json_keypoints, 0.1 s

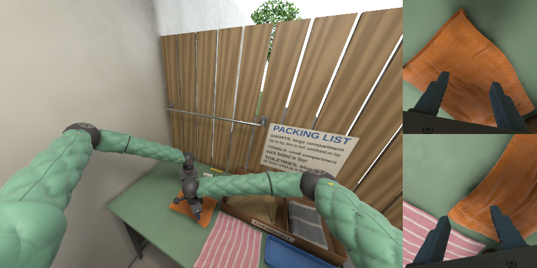R 591 167 98, 8 -8 -99, 81 58 1, 55. L 755 263 103, -8 -4 -100, 43 -90 0, 55. Base. Camera 156 28 820, 86 22 -46, 25 -97 0
{"right": {"points": [581.6, 177.1, 217.0, 560.8, 145.2, 97.3, 621.2, 188.8, 98.4]}, "left": {"points": [764.7, 267.4, 222.4, 771.5, 229.1, 102.8, 739.2, 297.0, 102.9]}, "base": [0.0, 0.0, 0.000]}

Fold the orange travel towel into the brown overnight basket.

{"right": {"points": [582.9, 191.6, 209.7, 570.1, 152.9, 90.4, 625.6, 207.1, 92.1]}, "left": {"points": [775.6, 252.5, 215.5, 775.6, 211.8, 96.0, 753.5, 286.8, 96.1]}}
